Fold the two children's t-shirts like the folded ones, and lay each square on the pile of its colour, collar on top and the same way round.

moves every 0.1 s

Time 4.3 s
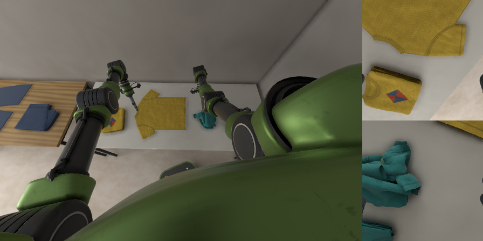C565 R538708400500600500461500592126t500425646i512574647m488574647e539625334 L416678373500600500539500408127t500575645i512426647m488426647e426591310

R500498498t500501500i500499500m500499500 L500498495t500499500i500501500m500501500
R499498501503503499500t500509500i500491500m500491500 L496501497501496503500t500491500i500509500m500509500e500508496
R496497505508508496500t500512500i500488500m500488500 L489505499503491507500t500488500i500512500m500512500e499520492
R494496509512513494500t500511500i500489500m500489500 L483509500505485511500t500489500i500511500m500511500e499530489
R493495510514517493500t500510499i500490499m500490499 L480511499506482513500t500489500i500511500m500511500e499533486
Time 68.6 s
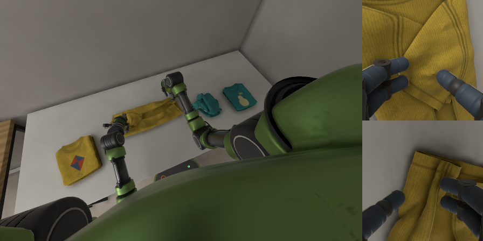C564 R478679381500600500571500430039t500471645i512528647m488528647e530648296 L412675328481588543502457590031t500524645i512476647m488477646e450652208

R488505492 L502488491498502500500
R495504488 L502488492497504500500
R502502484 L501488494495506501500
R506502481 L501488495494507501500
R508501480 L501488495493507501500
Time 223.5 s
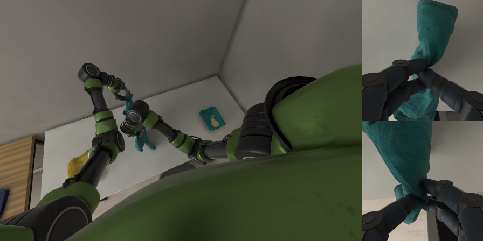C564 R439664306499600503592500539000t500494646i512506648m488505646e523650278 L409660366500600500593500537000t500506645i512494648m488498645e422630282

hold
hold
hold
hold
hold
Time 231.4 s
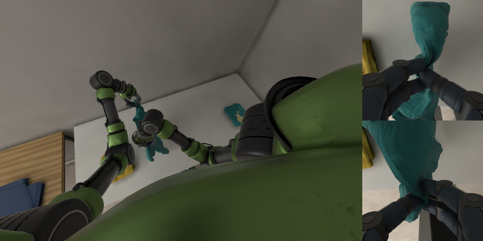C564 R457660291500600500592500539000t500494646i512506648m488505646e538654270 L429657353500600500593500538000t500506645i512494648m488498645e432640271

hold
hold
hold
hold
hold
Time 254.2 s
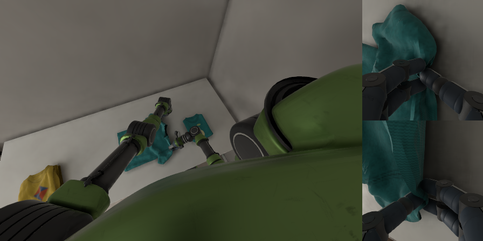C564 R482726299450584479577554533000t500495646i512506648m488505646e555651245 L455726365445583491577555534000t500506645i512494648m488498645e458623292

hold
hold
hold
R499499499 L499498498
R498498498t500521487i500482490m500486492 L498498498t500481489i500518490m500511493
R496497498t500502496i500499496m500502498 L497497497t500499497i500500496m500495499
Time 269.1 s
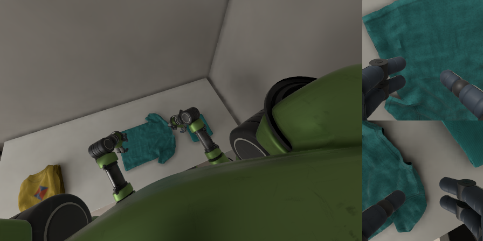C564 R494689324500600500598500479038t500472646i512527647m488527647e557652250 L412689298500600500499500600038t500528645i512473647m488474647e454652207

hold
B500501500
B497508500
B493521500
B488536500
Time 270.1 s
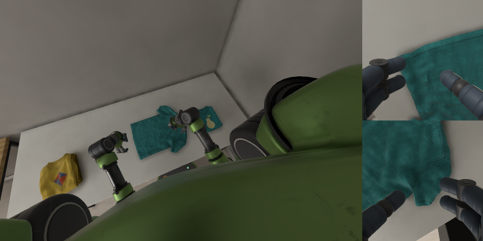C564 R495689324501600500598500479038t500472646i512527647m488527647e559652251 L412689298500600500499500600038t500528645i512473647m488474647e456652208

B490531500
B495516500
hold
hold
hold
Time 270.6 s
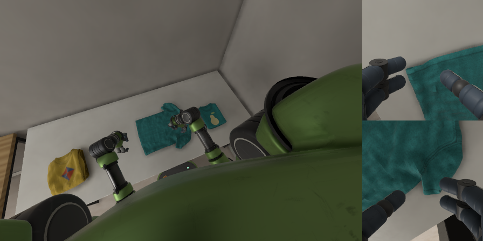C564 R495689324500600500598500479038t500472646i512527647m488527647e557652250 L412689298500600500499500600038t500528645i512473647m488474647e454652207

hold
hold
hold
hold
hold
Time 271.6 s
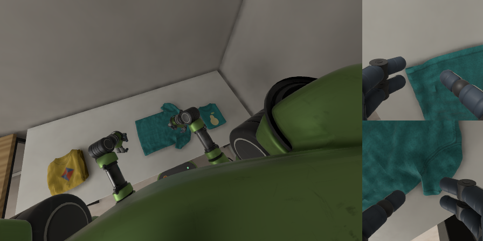C564 R494689324500600500598500479038t500472646i512527647m488527647e557652249 L412689297500600500499500600038t500528645i512473647m488474647e454652207

R500501499 L500501499
R501506499e500506500 L501506499e500506500
R501515499e500515500 L501515499e500515500
R501524499e500523500 L501524499e500523500
R500531500e500527500 L500531499e500527499
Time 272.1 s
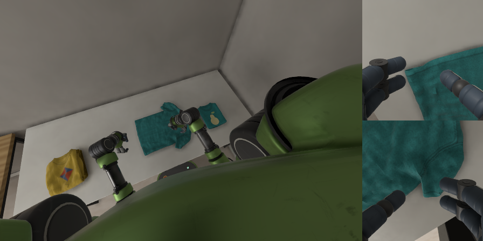C564 R494689324500600500598500479038t500472646i512527647m488527647e557652249 L412689297500600500499500600038t500528645i512473647m488474647e454652207

R500532500e500528500 L500532500e500528499
R500530500e500528500 L500530500e500528500
R500523499e500528501 L500523500e499528501
Re500520501 Le499520501
hold
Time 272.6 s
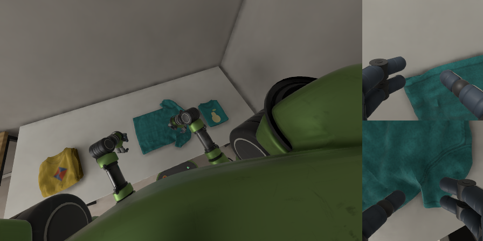C564 R494690324500600500598500479038t500472646i512527647m488527647e557652249 L412690298500600500499500600038t500528645i512473647m488474647e454652207

hold
hold
R502501498500501500500t500501500i500499500m500499500 L502501499i500501500m500501500
R506505494500506500500t500503499i500498499m500498499 L510506499t500499500i500502500
R511510489500512500500t500510497i500492498m500492498 L520512499t500492498i500507498m500506498
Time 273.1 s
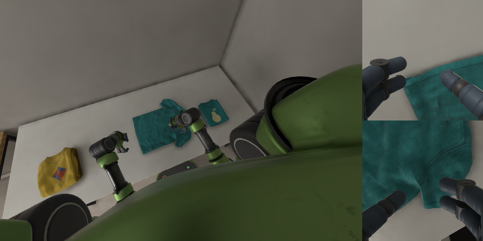C564 R495690323500600500597500476035t500473645i512526646m488526646e558651249 L413690297500600500499500600037t500528645i512474647m488474646e454652206

R515515484500516500500t500502500i500498500m500498500 L528517499499500499500t500498500i500502500m500501500
R517517482500518500500t500508498i500493499m500493499 L531519499t500492498i500507498m500507498
R518517481501519500500t500498502i500501501m500501501 L532520499499500499500t500501501i500499501m500499501
R517517481501519500500t500504499i500497499m500497499 L532521500t500497500i500503500m500502500
R517517481501519500500t500497502i500502501m500502501 L532521500499500499500t500503501i500497501m500497501
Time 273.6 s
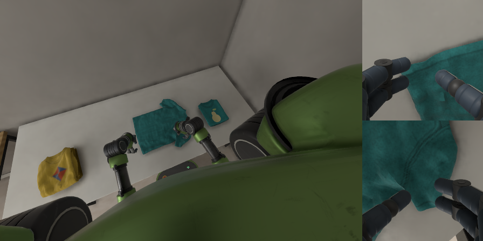C564 R501696317500600500589500455026t500478645i512521646m488521646e565647239 L423697298500600498499502600028t500523644i512478646m488478646e453650200

R517517482500519500500 L532521500t500502501
R517517482500519500500t500497501 L532520500499500499500
R517517483500518500500 L530519500
R512512487500513500500m500501500 L522514500
hold
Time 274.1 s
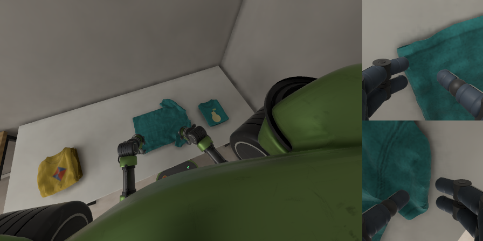C564 R507702310500600500575500434029t500476645i512523647m488522647e574642232 L436705298501600497499503600032t500525645i512477646m488476646e448650197

L505503500
hold
R500500500
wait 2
R500508500501501501500 L500506499500503500500
R500516501 L500512500500506501500
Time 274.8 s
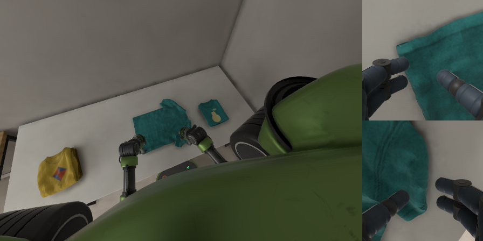C564 R508703310500600500574500433029t500476645i512523647m488523647e575642232 L437705298501600497499503600032t500525645i512476646m488476646e448650196

R500523502501500501500 L500517500499508501500
R500524503501500501500 L500518500500509501500
R499521503 L500517500500508501500
R500518502501500501500 L500514500500506501500
R500514500501500501500 L500511500
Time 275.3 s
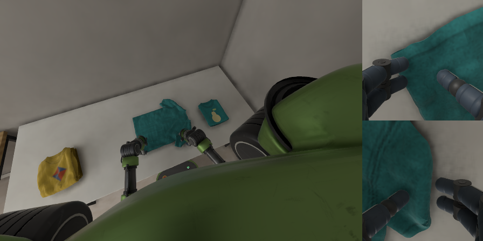C564 R507712311499600501574502433029t500476645i512523647m488523647e574642232 L437712298500600497510503599032t500525645i512476646m488476646e448650197

R500510500 L500508500
R500507499 L500507499
R500506500 L500505499
L500504500
hold
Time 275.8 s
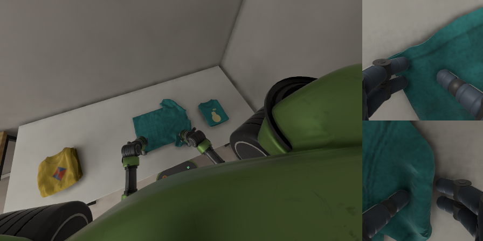C564 R507715311498600502574503433029t500476645i512523647m488523647e573642232 L437715298499600497511503599032t500525645i512476646m488476646e448650197

hold
hold
R499500501t500505500i500495500m500495500 L500501501t500496500i500505500m500504500
R497500502 L501501503
R496500503t500505500i500495500m500495500 L501501504t500496500m500504500
R496500503t500505500i500495500m500495500 L501501504t500496500i500505500m500504500
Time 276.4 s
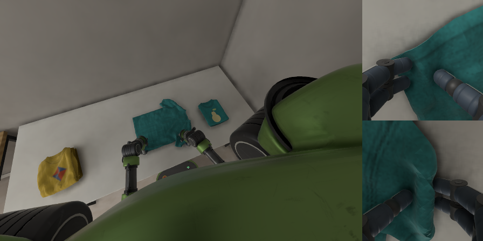C564 R507715312498600502574503433021t500481645i512518647m488519647e573643233 L437715299499600497511503599024t500521645i512480646m488479646e448650198

R497500503t500505500i500495500m500495500 L501501504t500496500i500505500m500504500
R497500503t500505500i500495500m500495500 L501501504i500505500m500504500
R497500502t500505500i500495500m500495500 L500501504t500497501i500505500m500504500
R497500502t500505500i500495500m500495500 L500501504t500497501i500505500m500504500
R497500502t500505500i500495500m500495500 L500501504t500497501i500505500m500504500
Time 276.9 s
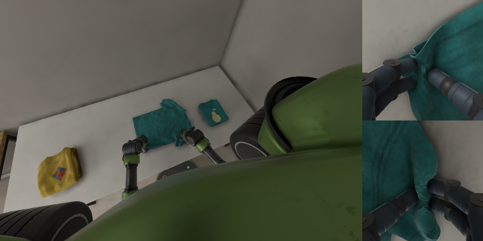C564 R505715313498600502574503433007t500488645i512512647m488512647e572644234 L437715301499600497511503599012t500514645i512487647m488485646e447651200

R497500503t500505500i500494500m500495500 L500501504t500496500i500505500m500504500
R497500503t500505500i500494500m500494500 L500502504t500496500i500505500m500504500
R497500503t500505500i500494500m500494500 L500502504t500496500i500505500m500504500
Rt500506499i500493499m500494499 L500501503t500497501i500505500m500504500
Rt500502499i500492499m500493499 L500501503t500497501i500505500m500504500
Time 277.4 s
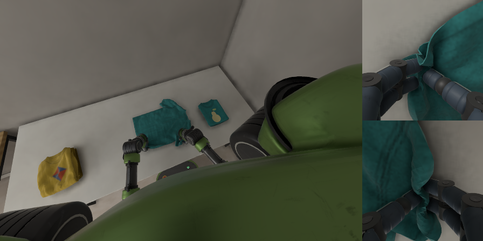C564 R504715314498600502574503433000t500492646i512508648m488508648e572644235 L437715302499600497511503599002t500509645i512492647m488489646e447651202

Rt500507497i500493497m500493497 Lt500496501i500506500m500505500
Rt500517491i500485492m500486493 L500502501t500495500i500507499m500505500
Rt500526485i500479488m500479489 Lt500494500i500502499m500506500
Rt500529483i500477487m500478488 Lt500499499m500507499
Rt500528483 Lm500508498
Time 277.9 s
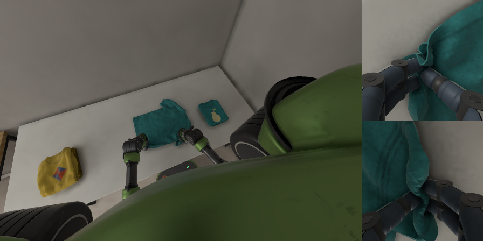C564 R504715314498600502574503433000t500492646i512506647m488505647e571644235 L437715303499600497511503599000t500507647i512492648m488491648e447651202

Lt500492497i500508497m500507497
Lt500481491i500515493m500514493
Lt500473485i500522489m500520489
Lt500471482i500524487m500523487
hold
hold
hold
hold
R499501500
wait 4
R499492502499500499500 L500499499498500499500
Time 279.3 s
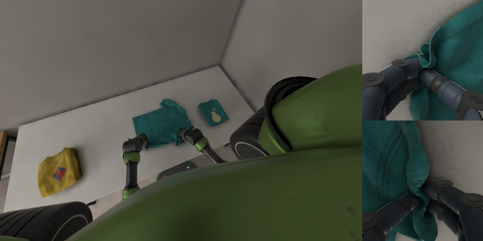C564 R504715314498600502574503433000t500492646i512506647m488505647e572644235 L437715303499600497511503599000t500506646i512494647m488493648e447651202

R498484505497500499500 L499496500497500498500
R497476508496500498500 L499493501496500498500
R496474510495500498500 L498490503496500498500
R496474511495500497500 L498489503496500498500
R495474513495500498500 L498489504496500498500
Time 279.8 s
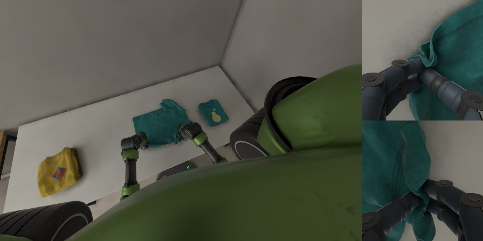C564 R503706317501600496574497433000t500492646i512506647m488505647e568646238 L437712303502600492511508599000t500506646i512494647m488493648e447652205

R495476515494500498500 L498489504496500498500
R493477518494500498500 L498490505495500498500
R493480520494500497500 L497490506495500498500
R492483522495500497500 L496492506495500498500
R492486523495500497500t500527484 L496493507495500498500
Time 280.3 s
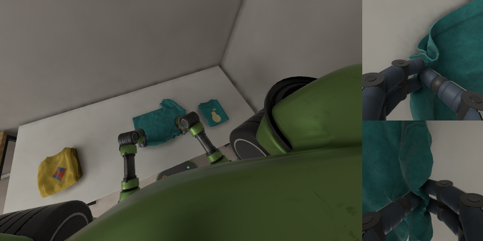C564 R501699324503599489574490433000t500492646i512506647m488505647e560651247 L436709305505599486511513598000t500506646i512494647m488493648e446653211

R491489524494500497500 L496494507495500497500
R491493525494500497500 L497495507495500497500
R490498526494500497500 L496496507495500497500
R491503526494500497500 L496498507495500498500
R491508525494500497500 L496500507495500498500
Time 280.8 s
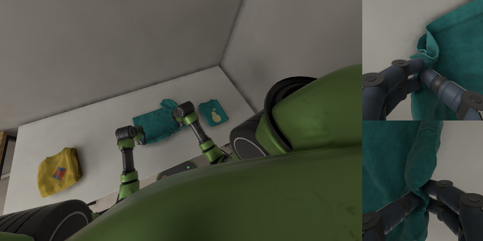C564 R497697334508598480573481434000t500492646i512506647m488505647e550654260 L434707308508597479512520597000t500506646i512494647m488493648e445654218

R492513523494500497500 L497502506495500498500
R492516521494500498500 L497504505495500497500
R494520518494500498500 L498505504495500497500
R495522515495500498500 L498506504495500498500
R496525512495500497500 L499508503495500498500
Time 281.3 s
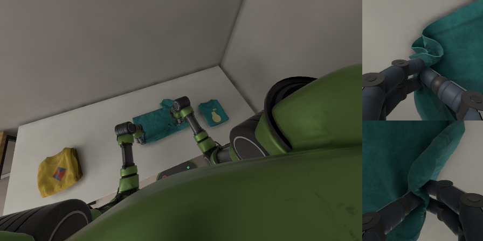C564 R494704342511595472572473436000t500493646i512506647m488505647e544654271 L433709310512595472513527595000t500506646i512494647m488493648e444654224

R497525509495500498500 L499508503496500498500
R498518506
L499503500
hold
hold
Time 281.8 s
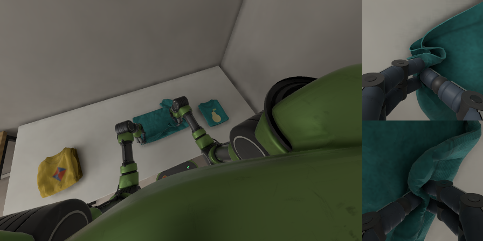C564 R493710344513594468572469438000t500493646i512506647m488505647e541653275 L433711311513594469513530595000t500506646i512494647m488493648e443654227

hold
R500500499
R500500499
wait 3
R499500501
R498500504
R497501506
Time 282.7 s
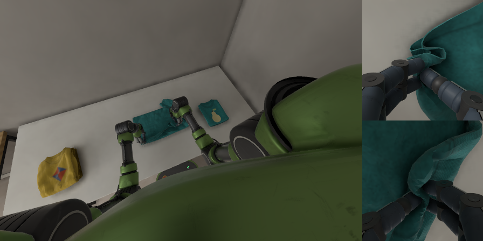C564 R493710344513594468572469437000t500493646i512506647m488505647e541653276 L433711311513594469513529595000t500506646i512494647m488493648e443654227

R498501506
R498501504
R499500502
hold
hold
hold
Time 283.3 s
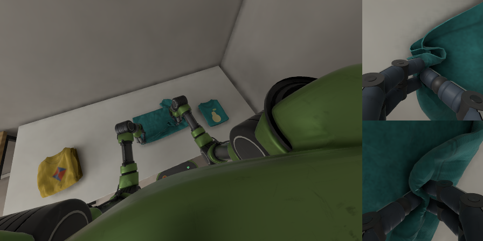C564 R492710346513594468572469437000t500493646i512506647m488505647e540653277 L433711311513594469513530595000t500506646i512494647m488493648e443654227

hold
hold
R501499499
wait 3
R500498500502500500500t500526484i500478488 L501499499501500501500t500473483i500523488m500522488
R499497500503500501500t500512493i500493495m500494495 L501498499503500501500t500488492i500508495m500507495
R499497501505500501500t500481501i500522501m500522501 L501497499504500502500t500520501i500479501m500479501
R499497501505500502500t500462501i500538500m500539501 L501497500505500502500t500539501i500465501m500465501
R499497501505500502500t500459502i500539501m500539501 L500497500505500502500t500542502i500456500m500457500
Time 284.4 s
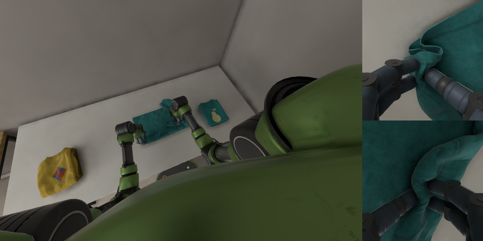C564 R492710346512595472572472436008t500487645i512513647m488513647e541653276 L433710311512595471513527595008t500511645i512487647m488487647e444654225

R499497501505500502500t500468499i500528499m500528499 L500497500505500502500t500532499i500470498m500470498
R499497501505500502500t500485498i500516498m500516498 L500497500506500502500i500484498
R499497501506500502500m500508499 L501497500506500503500
R499497500506500503500i500504499 L501497499506500503500
R499497500506500503500 L501497499505500502500
